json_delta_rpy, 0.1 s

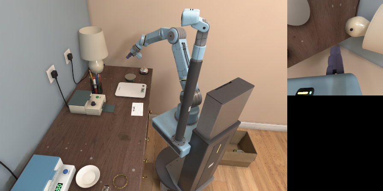R 675 106 154, 36 57 -74, 30 67 67, 0. Base. Camera -511 773 852, 64 -45 -63, -56 -83 2

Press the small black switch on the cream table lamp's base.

{"arm": {"position": {"x": 15.0, "y": 15.7, "z": -8.2}, "rotation": {"roll": 2.6, "pitch": -1.1, "yaw": -1.7}}}
